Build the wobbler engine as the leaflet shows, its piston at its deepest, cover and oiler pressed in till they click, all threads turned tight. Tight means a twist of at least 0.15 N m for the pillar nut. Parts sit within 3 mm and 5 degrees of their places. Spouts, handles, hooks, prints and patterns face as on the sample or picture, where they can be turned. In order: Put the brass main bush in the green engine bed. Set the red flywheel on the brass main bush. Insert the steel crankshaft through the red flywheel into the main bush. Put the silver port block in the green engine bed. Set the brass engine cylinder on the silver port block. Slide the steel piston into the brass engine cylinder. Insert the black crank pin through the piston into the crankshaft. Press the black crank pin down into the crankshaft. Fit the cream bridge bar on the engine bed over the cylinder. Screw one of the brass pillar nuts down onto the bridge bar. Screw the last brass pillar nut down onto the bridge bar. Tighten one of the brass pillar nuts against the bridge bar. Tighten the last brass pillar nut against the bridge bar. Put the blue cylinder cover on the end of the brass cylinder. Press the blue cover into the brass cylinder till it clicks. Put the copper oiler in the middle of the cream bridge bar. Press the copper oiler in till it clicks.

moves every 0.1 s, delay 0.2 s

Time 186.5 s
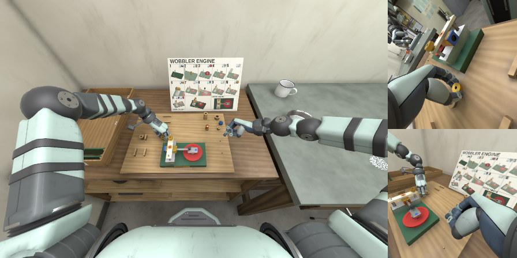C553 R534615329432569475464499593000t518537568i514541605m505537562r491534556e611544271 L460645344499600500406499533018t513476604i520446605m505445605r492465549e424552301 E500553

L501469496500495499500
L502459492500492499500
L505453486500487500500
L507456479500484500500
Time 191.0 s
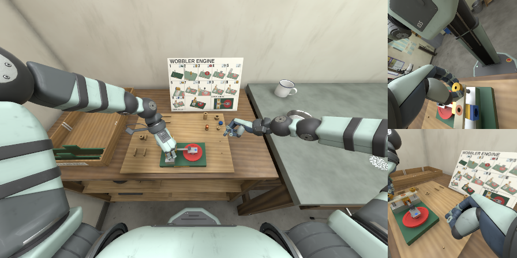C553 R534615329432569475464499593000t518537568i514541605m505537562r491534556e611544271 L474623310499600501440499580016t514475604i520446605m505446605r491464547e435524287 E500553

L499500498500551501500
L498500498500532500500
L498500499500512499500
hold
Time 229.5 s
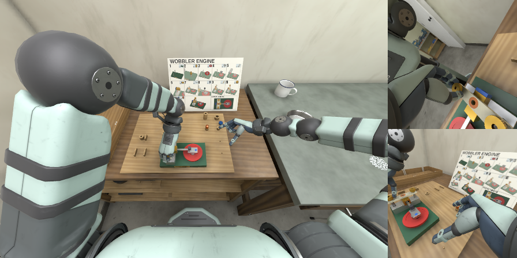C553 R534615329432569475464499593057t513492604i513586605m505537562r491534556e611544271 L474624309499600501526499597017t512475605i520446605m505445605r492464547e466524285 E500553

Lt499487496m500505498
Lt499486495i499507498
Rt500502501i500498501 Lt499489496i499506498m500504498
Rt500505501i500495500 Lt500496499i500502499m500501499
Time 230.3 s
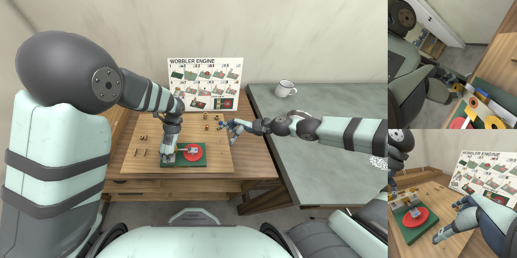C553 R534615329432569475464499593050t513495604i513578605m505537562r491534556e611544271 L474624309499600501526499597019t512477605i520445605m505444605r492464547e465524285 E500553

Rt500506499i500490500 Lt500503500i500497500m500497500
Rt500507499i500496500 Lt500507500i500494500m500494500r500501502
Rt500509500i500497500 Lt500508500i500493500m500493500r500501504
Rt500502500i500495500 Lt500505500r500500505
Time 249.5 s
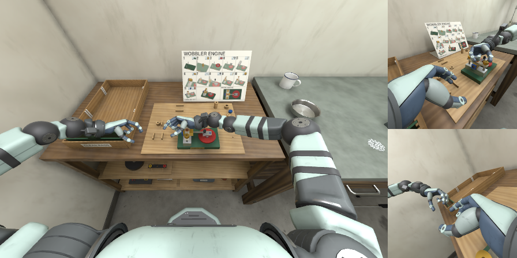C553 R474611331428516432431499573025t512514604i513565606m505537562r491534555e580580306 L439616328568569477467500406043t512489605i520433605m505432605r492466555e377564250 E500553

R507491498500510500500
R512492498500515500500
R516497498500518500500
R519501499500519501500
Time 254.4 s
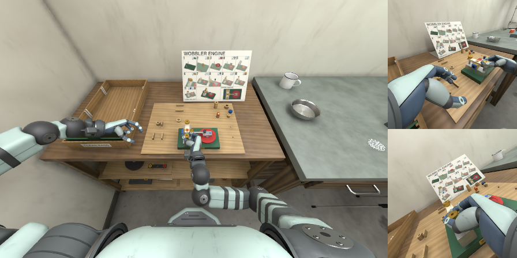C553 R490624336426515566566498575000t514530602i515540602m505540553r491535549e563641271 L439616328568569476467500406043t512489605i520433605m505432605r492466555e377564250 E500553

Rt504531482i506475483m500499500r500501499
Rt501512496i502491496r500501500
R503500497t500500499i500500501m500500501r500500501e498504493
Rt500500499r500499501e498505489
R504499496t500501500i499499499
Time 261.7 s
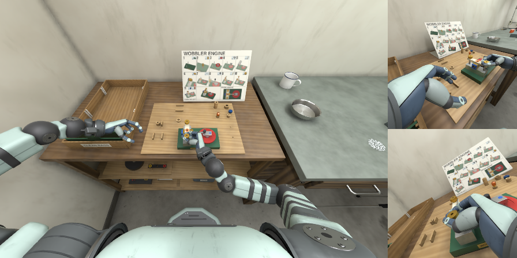C553 R489623334410515541542498591000t514531603i515541602m505540554r491534551e584634270 L439616328568569476467500406043t512489605i520433605m505432605r492466555e376564250 E500553

R502499499500518500500e446519479
R502499499500512500500
Ri507470476r500501498
R502500498
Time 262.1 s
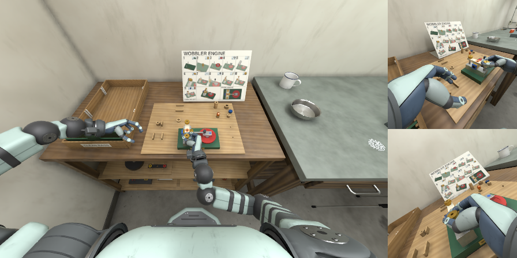C553 R490624335424515563563498578000t514530603i515540602m505540553r491534549e563644263 L439616328568569476467500406043t512489605i520433605m505432605r492466555e377564250 E500553

hold
Rt504533481i505476484m500499500r500501500
Rt501512496i502491496r500500501e496502495
R503500497t500499500i500499500m500500501
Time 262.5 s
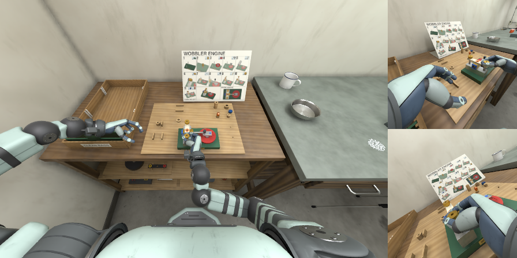C553 R490624335426516565566498575000t514530603i515540602m505540553r491535547e560645262 L439616328568569476467500406043t512489605i520433605m505432605r492466555e377564250 E500553

Ri501500500e496504490
R504500496i501499499
R505499495t500501500i500499499
R506499495t500499500i499502499m500499501
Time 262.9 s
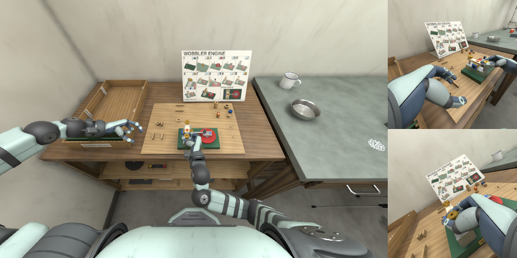C553 R490624335426515566566498575003t514527603i515543603m505541553r491535548e560646260 L439616328568569476467500406043t512489605i520433605m505432605r492466555e377564250 E500553

R507498494t500494500i499508500m500500501r500499503
R507498493t499489500i499515500m500498503r500499504
R506495495500496500500t499486500i499519500m500497505r500499505
R505492498500490500500t499490501i499515501m500498504r500499504
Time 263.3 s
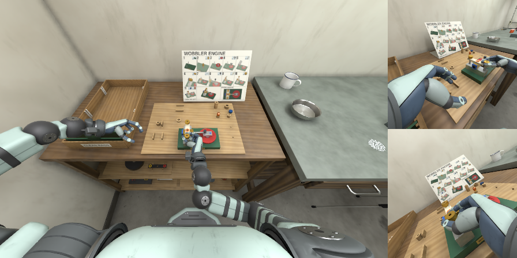C553 R492623334426515566567498575009t514523604i514549604m505540555r491535548e560646258 L439616328568569476467500406043t512489605i520433605m505432605r492466555e377564250 E500553

R504489500500487500500t499497500i499505501m500499504r500499503
R503488501500486500500t500502500m500499503r500500502
R502487500500487501500t500503500
R502487500500489501500
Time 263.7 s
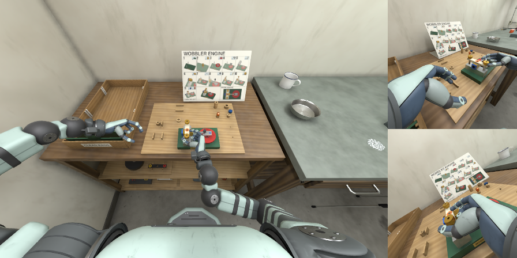C553 R493620333419515557558498582029t513511604i513567605m505537560r491534554e570643262 L439616328568569476467500406043t512489605i520433605m505432605r492466555e377564250 E500553

R501491499500493500500m500500501
hold
hold
R503492499501496498500t500497500i500502500
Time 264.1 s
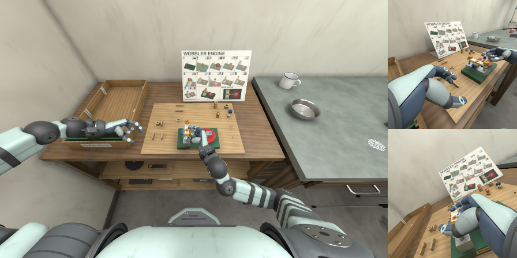C553 R493616333412515544544499590024t513514604i512565605m505536562r491534555e583636268 L439616328568570476467500406043t512489605i520433605m505432605r492466555e376564250 E500553

R506486499500492495500t500494500i500506500
R512486500500489492500t500491500i500509500
R517490499500486490500t500491500i500508500
R522494498499485489500
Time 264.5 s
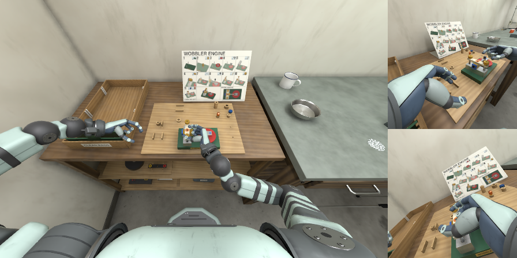C553 R494613333410519539539497592028t513512604i512567605m505536562r491534555e589631272 L439616328568569476467500406043t512489605i520433605m505432605r492466555e377564250 E500553

R525498497498485489500
R526500497498485488500
R526501497498485488500
R527501497499485488500
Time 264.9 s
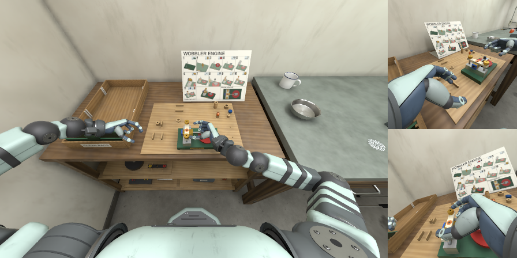C553 R502610332408533521519492598040t512503604i512575605m505536562r491534555e608608275 L439616328568570476467500406043t512489605i520433605m505432605r492466555e376564250 E500553

R529502497499485489500
R530502496499486489500
R530502496499486489500
R531502496499485489500
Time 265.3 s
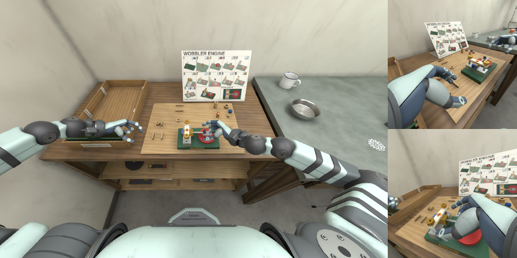C553 R512612331412547503499492600040t512503604i512575605m505536562r491534555e618593271 L439616328568569476467500406043t512489605i520433605m505432605r492466555e376564250 E500553

R531503496499485489500
R529502497500487490500
R526501497500489492500e502494497
R518500497500493495500e501498498
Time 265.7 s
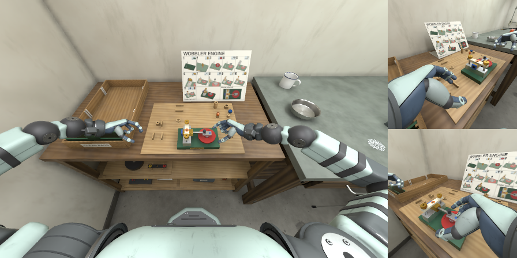C553 R526614329424563483475496597040t512503604i512575605m505536562r491534555e621585266 L439616328568570476467500406043t512489605i520433605m505432605r492466555e376564250 E500553

R510500498499496497500
hold
hold
hold
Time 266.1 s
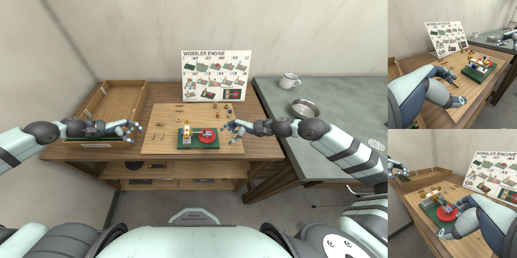C553 R535615328432569475464499593040t512503604i512575605m505536562r491534555e622583265 L438616328568570476467500406043t512489605i520433605m505432605r492466555e376564250 E500553

hold
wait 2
B503497500
B513490500
B526481500
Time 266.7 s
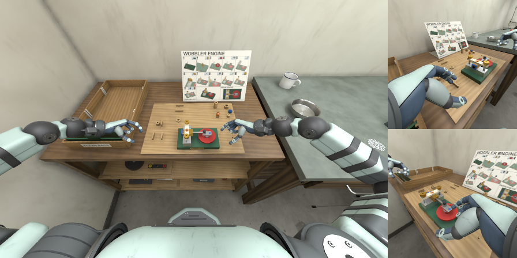C553 R535615328433569474463499593040t512503604i512575605m505536562r491534555e622583265 L438616328568570476467500406043t512489605i520433605m505432605r492466555e376564250 E500553

R504502503 B537473500
B542470500
B541470501
B533476501
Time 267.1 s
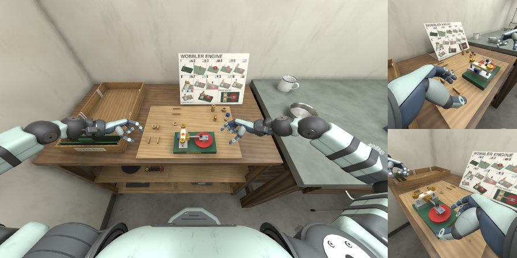C553 R536614329433570474463499593040t512503604i512575605m505536562r491534555e623584267 L439616329568569477467500406043t512489605i520433605m505432605r492466555e378563252 E500553

R497497494501500500500 B520485500
hold
R495496493
hold
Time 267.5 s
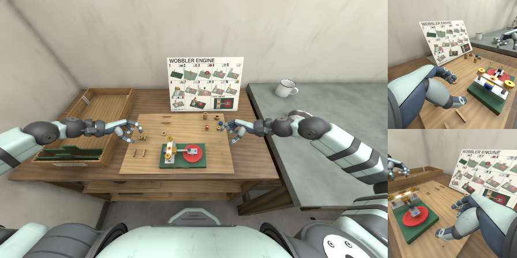C553 R534615327432569474463499593040t512503604i512575605m505536562r491534555e620583262 L438616327567570476467499406043t512489605i520433605m505432605r492466555e374564247 E500553

hold
hold
hold
hold
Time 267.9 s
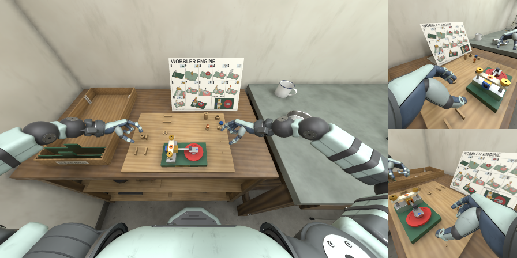C553 R535614328433570475463498593040t512503604i512575605m505536562r491534555e623583266 L439616328568569477467501406043t512489605i520433605m505432605r492466555e377564251 E500553

hold
hold
hold
Ri500501500
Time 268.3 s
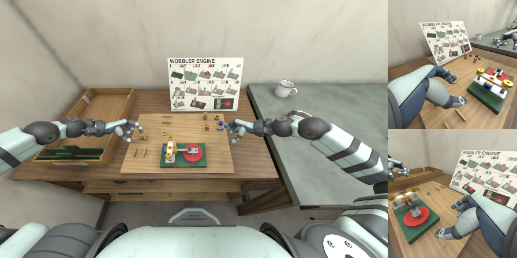C553 R535615328433569474463499593040t512503604i512575605m505536562r491534555e622583265 L438616328568570476467500406043t512489605i520433605m505432605r492466555e376564250 E500553

Rt500498501i502503501m500500506
Rt500494501i504508501m499507523
Rt500490499i505510500m499528538
Rt500490498i506510499m500547535
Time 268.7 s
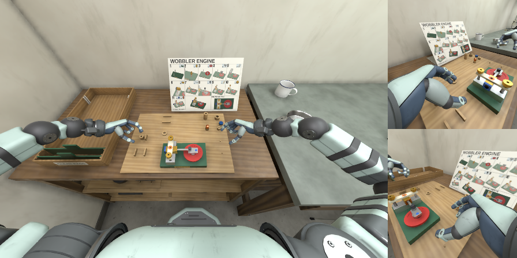C553 R535615328433569474463499593042t513502605i513576605m505536564r491534555e622583265 L438616328568570476467500406043t512489605i520433605m505432605r492466555e376564250 E500553

Rm501540520
Rt500496499m501526503
Rm501513499
hold
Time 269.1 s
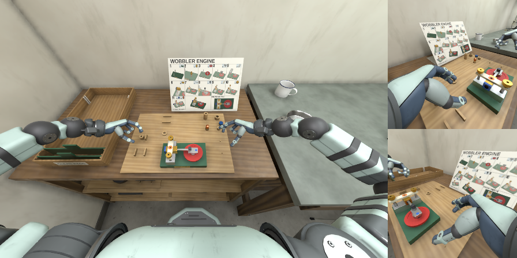C553 R535615328433569474463499593078t512492604i519587605m504576606r491534555e622583265 L439616328568570476467500406043t512489605i520433605m505432605r492466555e376564250 E500553

hold
hold
hold
R507498499t500504501i500499500m500499500 L505499501501501501500t501498500i500501500
R517496498t500509501i500496500m500495500 L512499504501501502500t501496500i500503500m500504500
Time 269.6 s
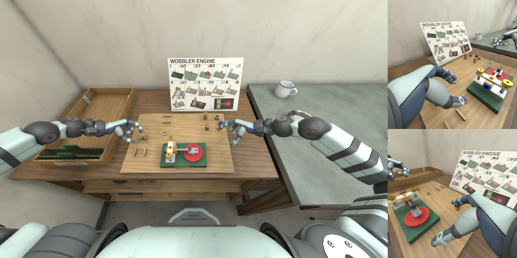C553 R535615328433569474463499593081t512490603i520587605m505589605r491534555e622583265 L439616328568570476467500406043t512489605i520433605m505432605r492466555e376564250 E500553

R531494497t500511501i500493500m500492500 L524498509503502503500t501495500i499502500m500502500
R541492496t500512500i500493499m500490500 L535498513504504505500t501486498i499506499m500506499r500500498
R544491496501501499500t500511500i500494499m500489500 L544498516505506507500t500499500i500501500m500502500r500501500
R541491496t500506500i500494499m500489500 L549499519506506507500r500500501
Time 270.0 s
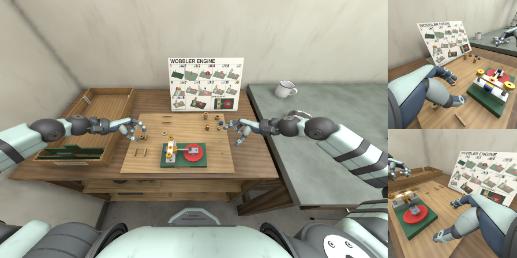C553 R542613328433569474463499593073t513498604i520582607m505585605r491534555e624581261 L444616330566572477465501406038t513486605i520435605m505434605r492466555e378560255 E500553

R530493497t500506500m500490500 L551501520507506507500r500500501
R517496498t500504500i500496500m500495500 L550502520507507508500
R506498498i500495500m500496500 L549502520507508509500
R502499498t500504500i500498500m500499500 L550502519508508509500t500501500
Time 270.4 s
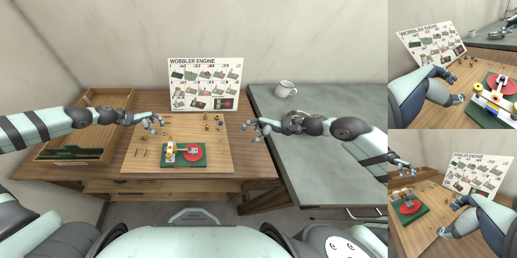C553 R557610327433570476465498593054t513507604i520574605m505573605r491534555e626577252 L461616338557579477458504410034t513483604i520437605m505436605r492466555e389550273 E500553

Rt501513499i500494500m500494499r500500499 L550503518508507509500e545494534
Rt500501500i500498500m500499500r500500501 L550504519509508509500
Rt500497500r500500501 L548505519509508509500
L548506519508508510500
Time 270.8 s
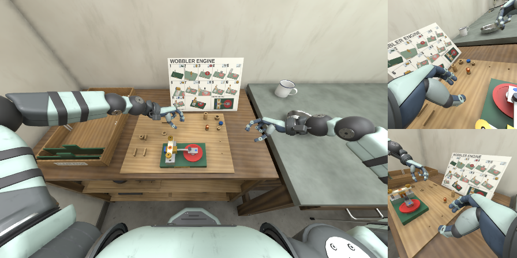C553 R560610326433570475464499593042t513514604i519569605m505567605r491534555e626577251 L485618347542589480445507417036t513485605i520436605m505436605r492466556e408544289 E500553

L549507519508508510500
L549508519509509510500
L548509519510510511500
R498499499 L547511519510510511500
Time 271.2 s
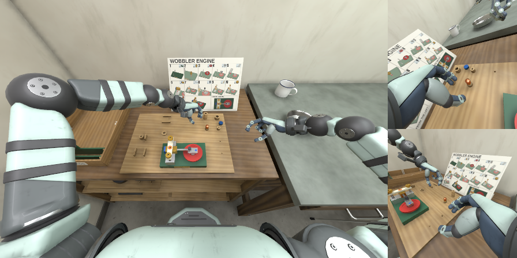C553 R560610326433570475464499593043t513512604i520568605m505567605r491534556e626577250 L506621356526596487434508425036t513485605i520436605m505436605r492466556e431544300 E500553

L546513517510509512500
L543516516510510512500
L537519513510510512500
L527520509510509510500
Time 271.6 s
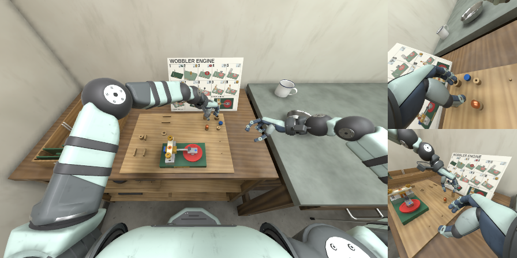C553 R559610326433570475464499593044t513511604i520568605m505567605r491534556e626577251 L526626365508600498422505437036t513485605i520436605m505436605r492466556e457549303 E500553

L514516504507506506500
L503511501
L498505500
L498502499500500500500
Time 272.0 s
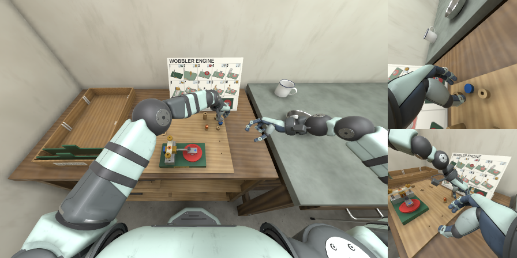C553 R559610326433570475464499593044t513511604i520568605m505567605r491534556e625577251 L538634369495599509415500448036t513485605i520436605m505436605r492466556e475561302 E500553

hold
L499499498
L499499498
L500503497501500500500
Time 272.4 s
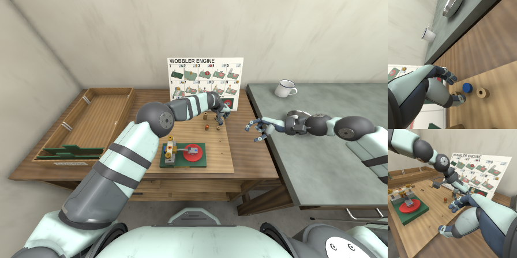C553 R559610326433570475464499593044t513511604i520568605m505567605r491534556e626577251 L539636370494599510414500449036t513485605i520436605m505436605r492466556e476563302 E500553

L500508496t500498500i500502500m500501500
L500513496t500496500
L500514497t500492499i500504500m500503500r500500498
L500512498500499500500t500499500i500501500m500500501r500499500
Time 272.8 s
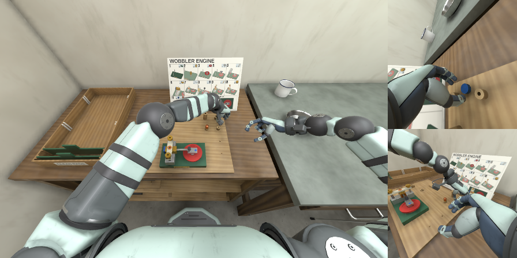C553 R559610326433570475464499593044t513511604i520568605m505567605r491534556e626577251 L539638369494599511414500449035t513485605i520437605m505437605r492466556e476563302 E500553

L499507498t500502500m500501500r500500501
L499503498r500500501
hold
hold
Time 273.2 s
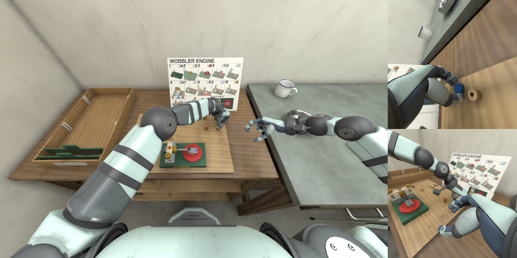C553 R559610326433570475464499593044t513511604i520568605m505567605r491534556e626577251 L540643369493599511415500448030t513481604i520439605m505438606r492466555e477567302 E500553

Lt500498500i500502500m500501500
Lt500495500i500505500m500505500
Lt500495500i500505500
Lt500495500i500505500m500505500
L498499498t500496500i500505500m500505500
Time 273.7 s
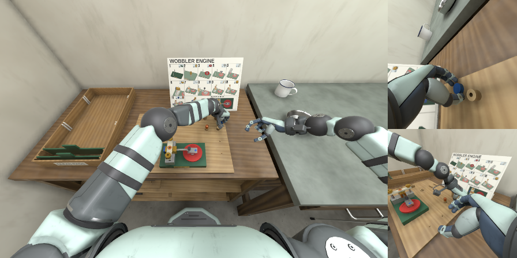C553 R559610326433570475464499593044t513511604i520568605m505567605r491534556e626577251 L540643369493599511415500448026t513480604i520442605m505441605r492466556e477567302 E500553

Lt500496500i500505500m500505500
Lt500501500i500501500m500505500
Lt500496499i499502499m500501499
Lt501491498i499504499m500502499r500500498
